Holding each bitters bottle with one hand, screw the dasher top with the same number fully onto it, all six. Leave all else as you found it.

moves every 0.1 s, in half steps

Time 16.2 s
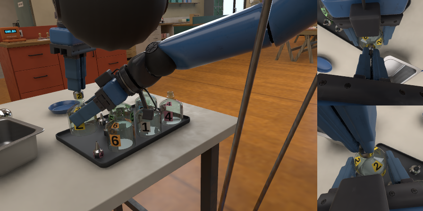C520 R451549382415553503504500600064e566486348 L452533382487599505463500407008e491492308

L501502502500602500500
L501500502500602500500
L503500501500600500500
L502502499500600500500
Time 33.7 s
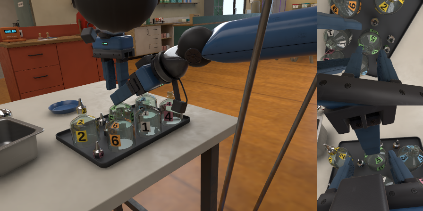C520 R477543396431553549558500581072e589492336 L472541401500600499413500550032e489489324

hold
R500500500 L500500500
hold
hold
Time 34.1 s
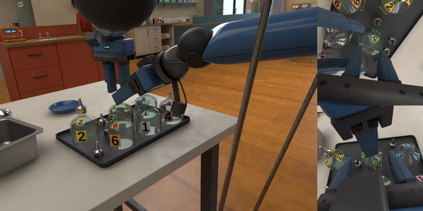C520 R478543396432552551561500580072e589492336 L472542401501600500411501546032e489489324

hold
L499510498
L497522499
L497524499
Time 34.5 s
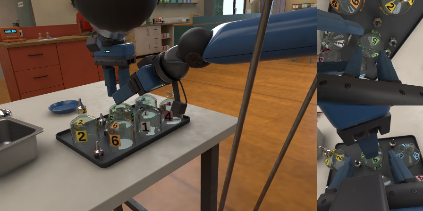C520 R478543396432552551561500580072e589492336 L472545401501600500411501546032e489489324

L500518500501500502468
hold
L502502499
L500500500
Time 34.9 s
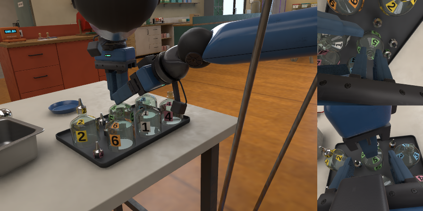C520 R478543396432552551561500580072e589492336 L472547401500600500411500546018e489489323

hold
hold
R499500503 L500498500
R487510511 L500484500
R475520521 L500468500
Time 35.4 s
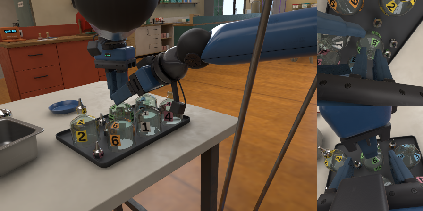C520 R477544397432552551561500580072e588492337 L472546401500600500411500546017e489489323

R473520521 L500464500
R476518518 L500466500
R482516514 L500478500
R485510511502500499460
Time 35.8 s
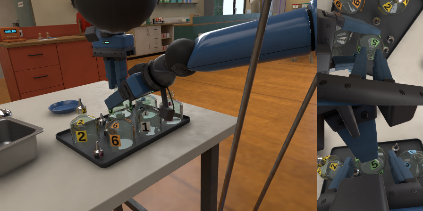C520 R471548402432552551561500580072e580491340 L471539401500600500411500546017e489489324

R492506507502500499460
R498500501500498500460
L500498500
R502500499500500500460
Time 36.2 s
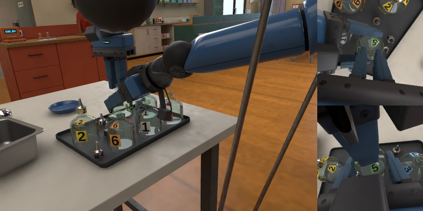C520 R470549403432552551560500580064e578490341 L472539401500600500411500546017e489489324

R500500500500502500490
R500500500500500500490 L500500500500500500514
R500500500500500500490
hold
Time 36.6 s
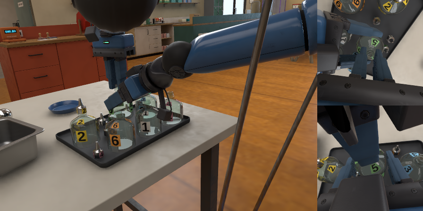C520 R470549403432552551560500580064e578490341 L472539401500600500411500546017e489489324

hold
hold
hold
L499496498500492500500
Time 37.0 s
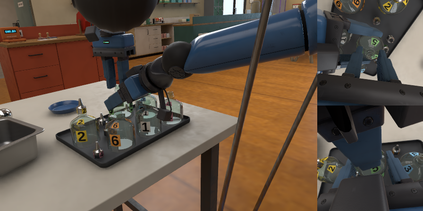C520 R470549403432552551560500580064e578490341 L472539401500600500411500546031e489489324

L498480501496454501500
L496464506493412504500
L488466516494394506500
L479478528494392506500
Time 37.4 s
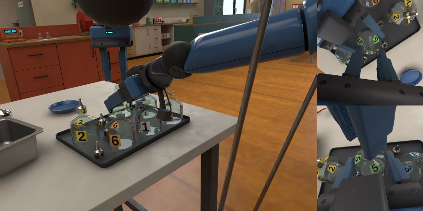C520 R470549403432552552560500580064e578490341 L470534403498600496400498492031e488487328

L473490534494392508500
L472498536495394510500
L473508534495394512500
L476518531496392514500
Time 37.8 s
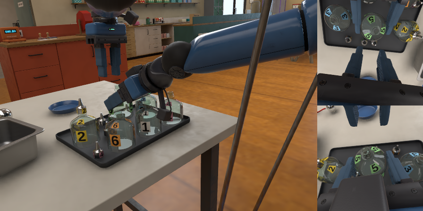C520 R470549403432552551560500580064e578490341 L464533411497599489438490422031e485482340

L484530522497392516500
L490538514497394518500
L496544506498394520500
L500546500499394521500
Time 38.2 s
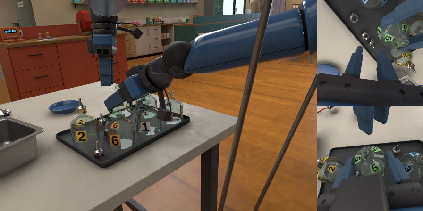C520 R470549403432552551560500580064e578490341 L461542414495598483517484403031e483477347

L501546497499394523500
L500544500500394525500
L500544500500398527500
L500540500500406525500
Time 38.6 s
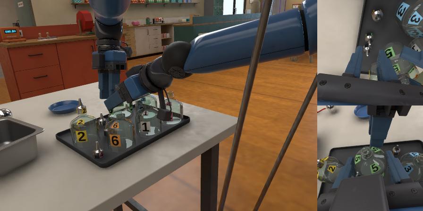C520 R470549403432552552560500580064e578490341 L462552414493597477584493446031e483473353

L502524499501442516500
L500506500502480506500
hold
R501498497
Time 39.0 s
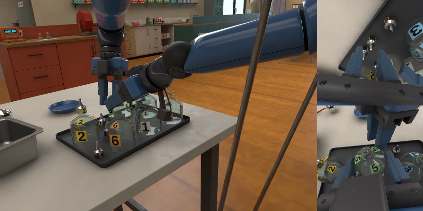C520 R470549403432552551560500580064e578490341 L461555414492596475595500470031e482471356

L502502499
L502514499
L502526499
L500530500
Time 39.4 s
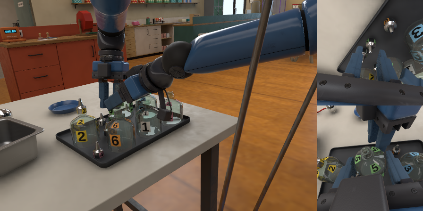C520 R470549402432552551560500580064e578490341 L462559414492596475595500469031e482469357

L500524500500500500469
L500512500
hold
hold
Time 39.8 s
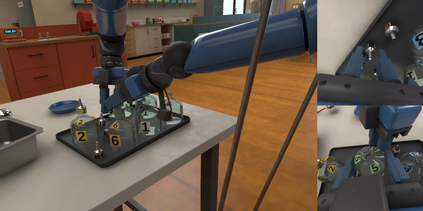C520 R470549403432552551560500580064e578490341 L462562414492596475595500469027e481466361

hold
hold
hold
hold
